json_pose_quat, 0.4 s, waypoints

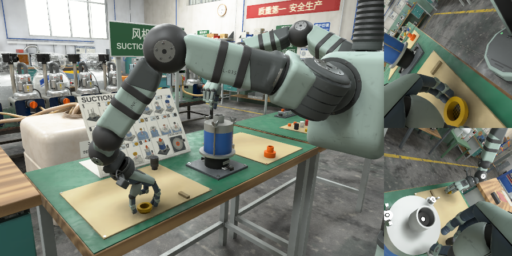R 535 -4 222, 0 0 -100, -31 95 0, 9, tips 12 24 104, 13 55 105, 5 37 62, -8 34 55. L 415 392 16, 0 0 -100, 4 100 0, 49, tips 13 -9 104, 20 -70 105, 5 -70 105, -8 -34 55. Base. Camera -164 769 416, 70 -67 -26, -69 -73 1
{"right": {"position": [0.535, -0.004, 0.222], "rotation": [0.002, 0.159, -0.987, 0.001], "gripper": 0.009, "thumb": [0.012, 0.024, 0.104], "index": [0.013, 0.055, 0.105], "middle": [0.005, 0.037, 0.062], "ring": [-0.008, 0.034, 0.055]}, "left": {"position": [0.415, 0.392, 0.016], "rotation": [0.002, 0.019, 1.000, -0.001], "gripper": 0.049, "thumb": [0.013, -0.009, 0.104], "index": [0.020, -0.070, 0.105], "middle": [0.005, -0.070, 0.105], "ring": [-0.008, -0.034, 0.055]}, "base": [0.000, 0.000, 0.000]}

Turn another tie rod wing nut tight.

{"right": {"position": [0.555, 0.006, 0.218], "rotation": [-0.001, 0.300, -0.954, 0.002], "index": [0.013, 0.054, 0.105], "middle": [0.005, 0.037, 0.063]}, "left": {"middle": [0.005, -0.069, 0.105]}}
